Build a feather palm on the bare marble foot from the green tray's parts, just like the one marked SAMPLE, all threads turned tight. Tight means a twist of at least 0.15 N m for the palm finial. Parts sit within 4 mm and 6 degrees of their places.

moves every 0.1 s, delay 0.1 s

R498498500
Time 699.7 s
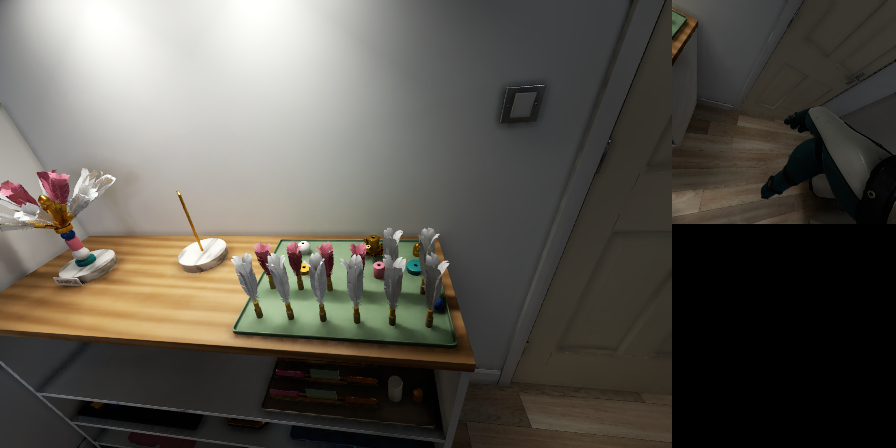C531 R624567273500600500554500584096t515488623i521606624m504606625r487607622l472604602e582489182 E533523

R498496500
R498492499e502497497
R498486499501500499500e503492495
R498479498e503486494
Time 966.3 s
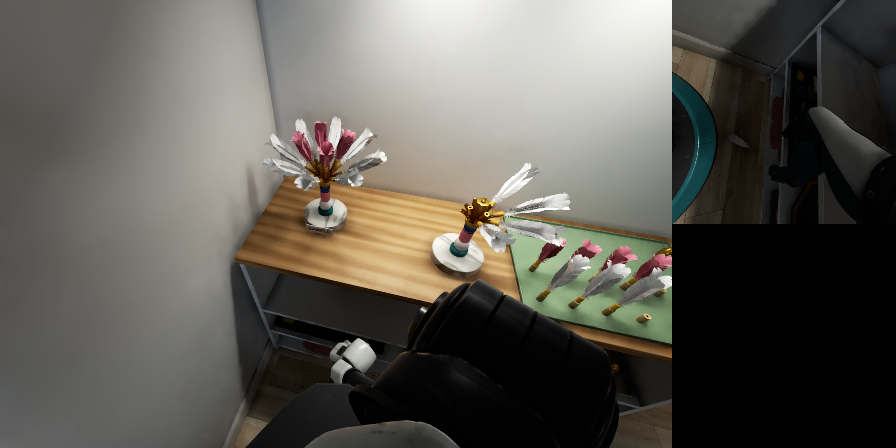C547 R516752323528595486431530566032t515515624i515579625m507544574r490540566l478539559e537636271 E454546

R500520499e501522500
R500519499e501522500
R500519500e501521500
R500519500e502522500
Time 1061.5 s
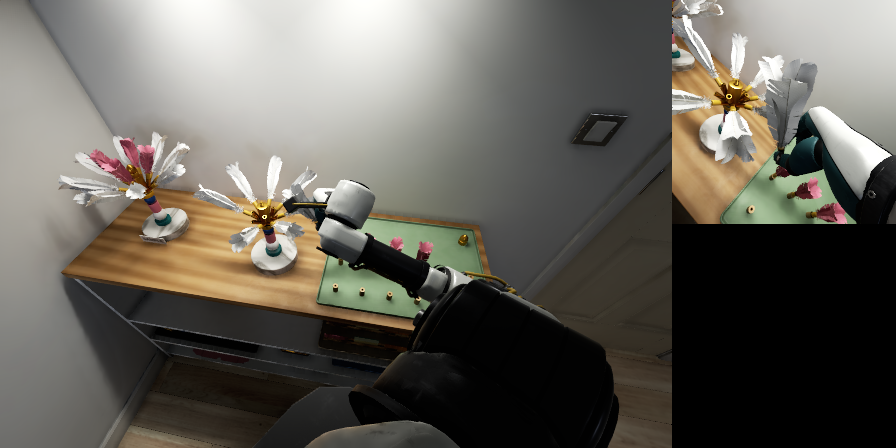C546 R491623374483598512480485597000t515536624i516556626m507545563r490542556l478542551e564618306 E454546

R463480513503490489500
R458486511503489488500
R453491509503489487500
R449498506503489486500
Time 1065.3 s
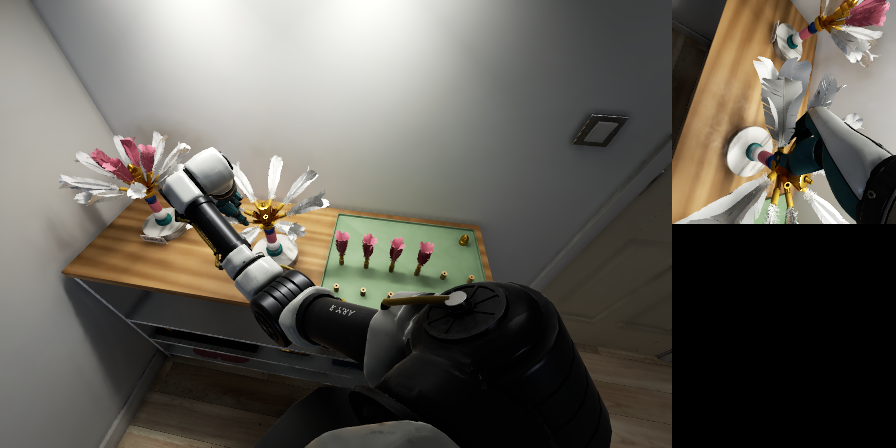C546 R442634382541591509425528560000t515536624i516556626m507545563r490542556l478542551e485607305 E454546

R502500500
hold
R501499499
hold
hold
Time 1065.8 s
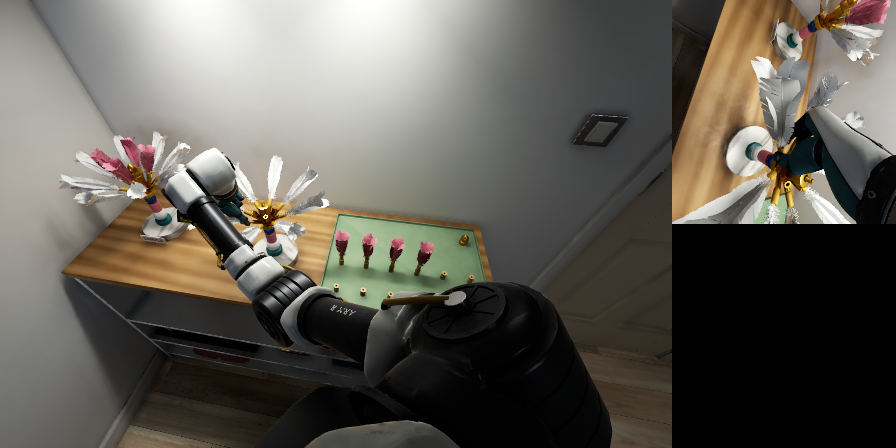C546 R443635383541591509425528560000t515536624i516556626m507545563r490542556l478542551e486607305 E454546

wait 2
R501499499
R502500500
R503501501
R503502502
R503502502501500500500
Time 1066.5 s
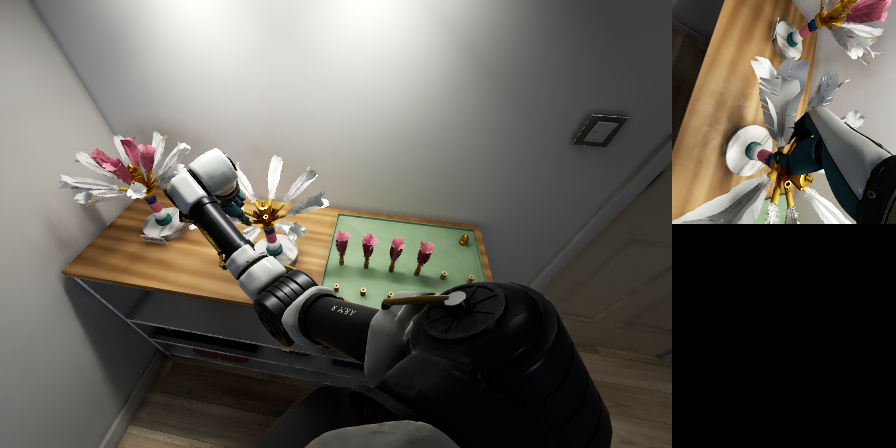C546 R444636384541591509425528560000t515536624i516556626m507545563r490542556l478542551e487608306 E454546

R503502502
R503501501
R502500501
R501500500
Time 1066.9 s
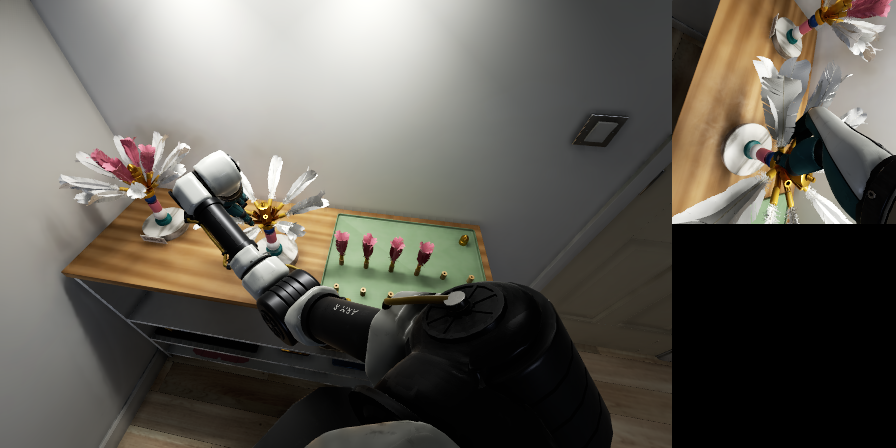C546 R445637385541591510425528560000t515536624i516556626m507545563r490542556l478542551e488608306 E454546

R501500500
hold
hold
hold
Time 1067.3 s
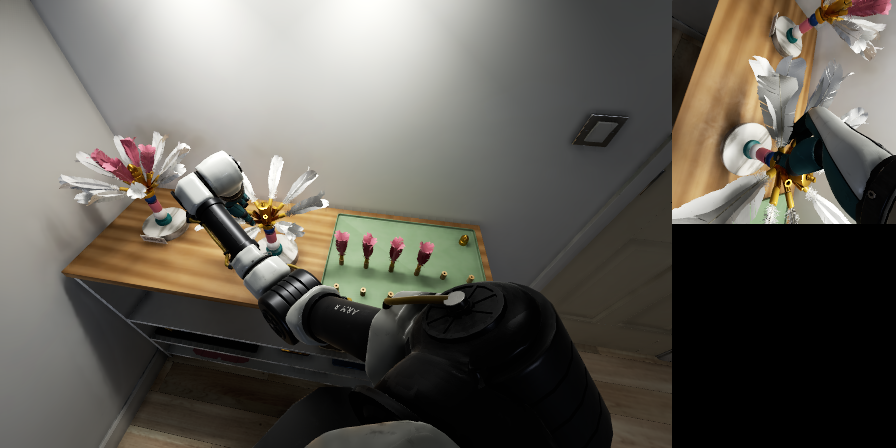C546 R445637385541591510425528560000t515536624i516556626m507545563r490542556l478542551e488608307 E454546

hold
R501498498500498499500
R502498497500495499500
R503498495500491500500
R504498493500487500500
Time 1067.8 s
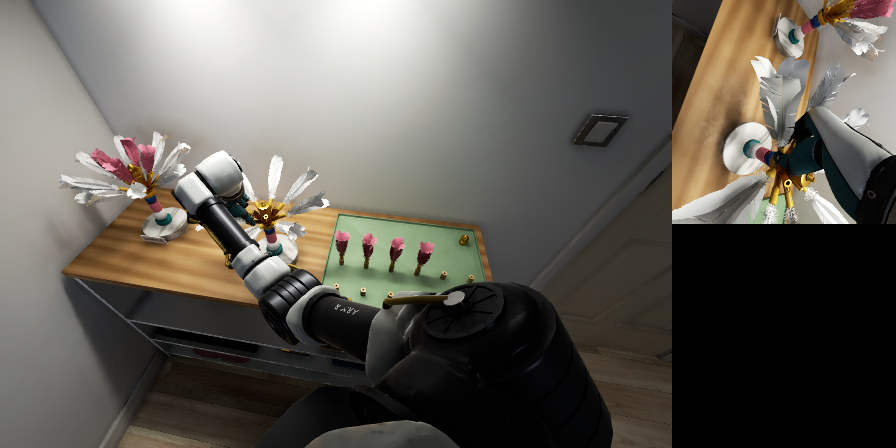C546 R446637385542590511422529556000t515536624i516556626m507545563r490542556l478542551e489609306 E454546

R506498492500484500500
R507498492500482500500
R507499493500481500500
R507499493500481500500
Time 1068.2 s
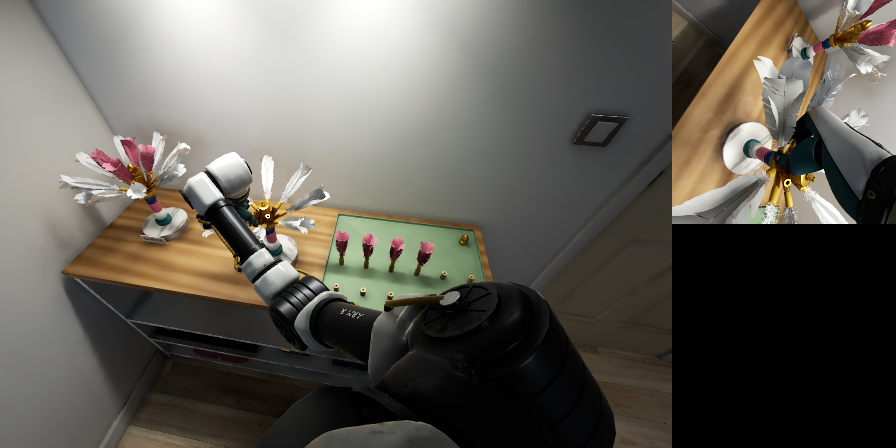C546 R448637383538590521411529536000t515536624i516556626m507545563r490542556l478542551e494613305 E454546

R508499494500482500500
R508498494500482500500
R508498495500481500500
R509499495500481500500
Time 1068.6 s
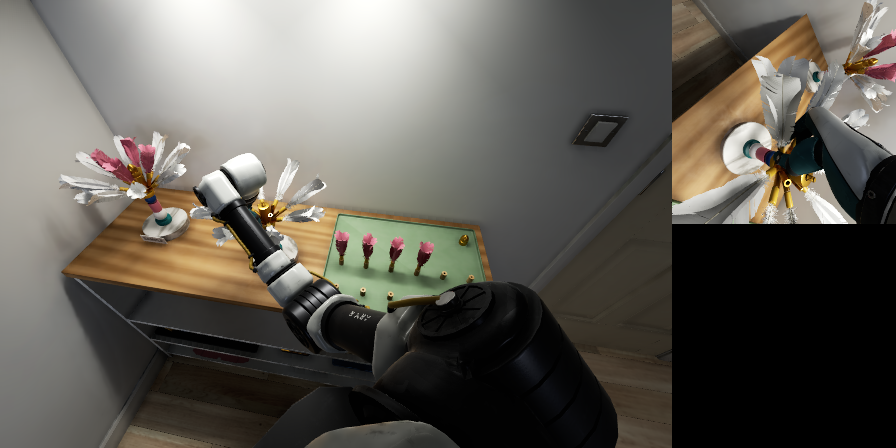C546 R451637381531590531405529511000t515536624i516556626m507545563r490542556l478542551e499616306 E454546

R508499496500483501500
R507499496499485500500
R505498497499489500500
R503498498500493500500
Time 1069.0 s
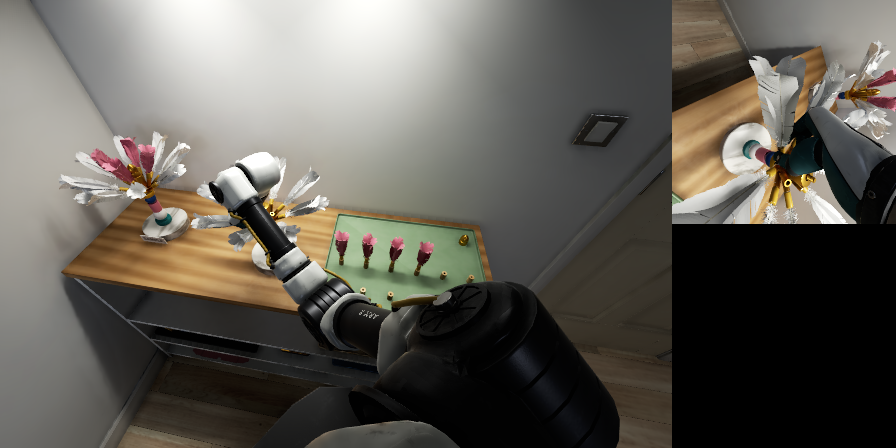C546 R453637380522590537405528487000t515536624i516556626m507545563r490542556l478542551e504617308 E454546

hold
hold
hold
hold
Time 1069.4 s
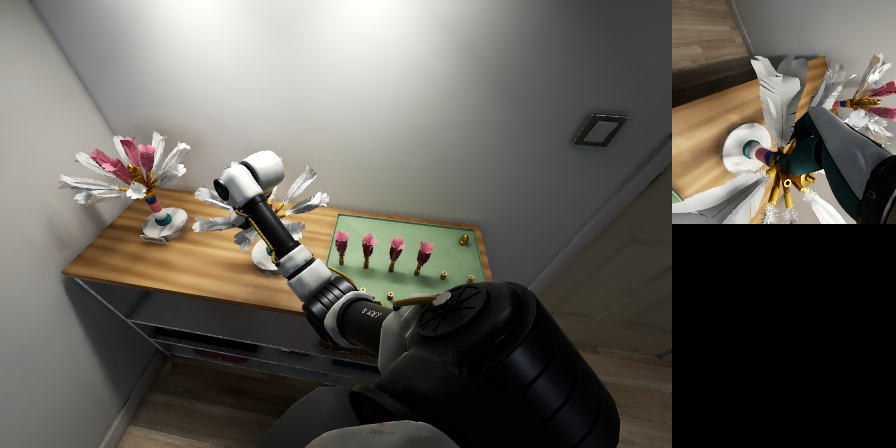C546 R454637380521590538405528484000t515536624i516556626m507545563r490542556l478542551e505617309 E454546

hold
Rt502509498i502490497r499501500
R500497498t501504499i501496499r500501500
R500494497t500499500i500501500r500499500
R499491496t499497500i499503500r500499500
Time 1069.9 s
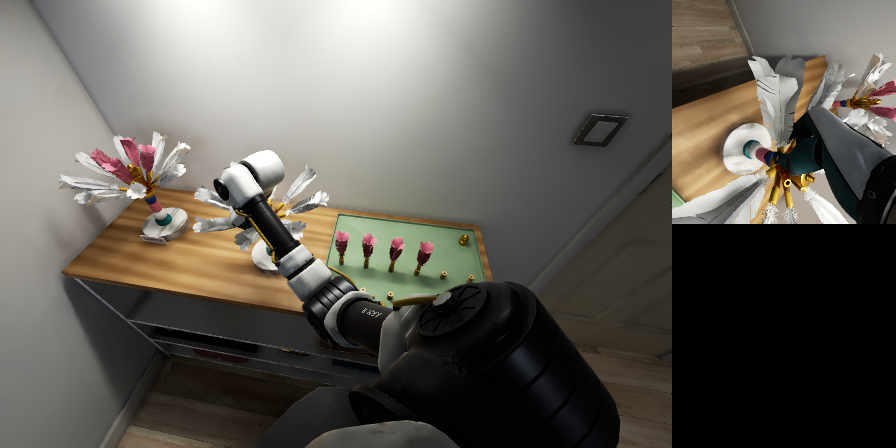C546 R454636380521590538405528484001t516535625i516557626m507545563r490542556l478542551e505617309 E454546

R499485494t500495500i499505500
R501480493500502500500t500492499i499509499m500499504r500499502l500499501
R509475496501506501500t500494499r500499506l501497503
R519473499502510502500t500497500i500505500m500498505r500499505l501498506
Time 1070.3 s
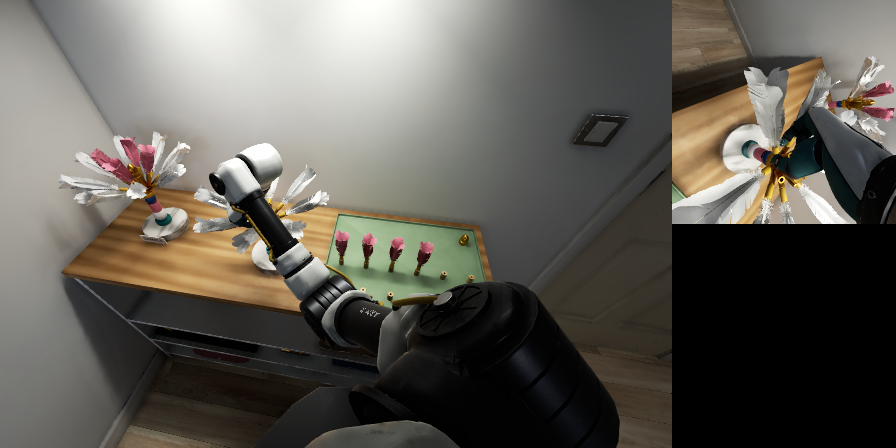C546 R455629378521590537405528488011t515528624i515565625m507544566r490541558l478541552e504617309 E454546

R532475502502515502500i500501500m500500506l501499504
R540478504502518502500r500501504l500500502
R545484503503519502500m500501504l500500502
R547489500503519502500
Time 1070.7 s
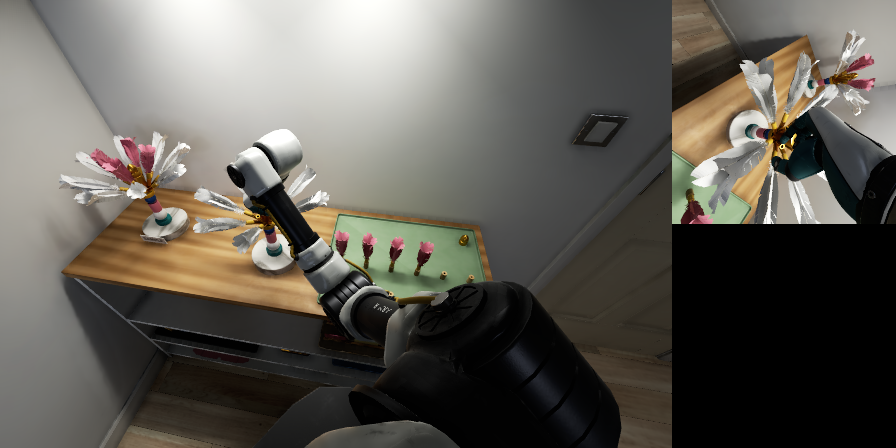C546 R471621380527590535404524512012t515527624i515566625m507544572r490541564l478540556e517618313 E454546

R548496496503519502500m500500502r500500502
R548501493503520502500l500500502
R546508493502520501500r500499501
R545512494502520501500r500499501
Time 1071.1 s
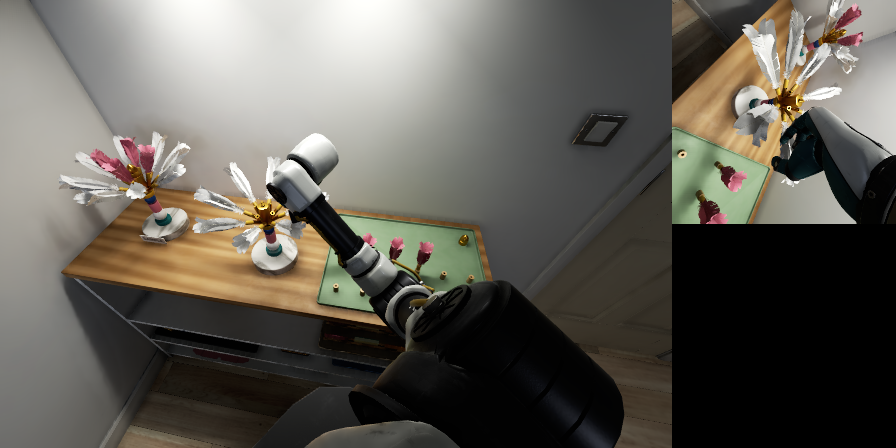C546 R491622378534589530410521539012t515527624i515566625m507543574r490541565l478540559e542619313 E454546

R543516497502519501500
R541518500502519501500
R539521505502520501500l501499501
R538522510501520501500
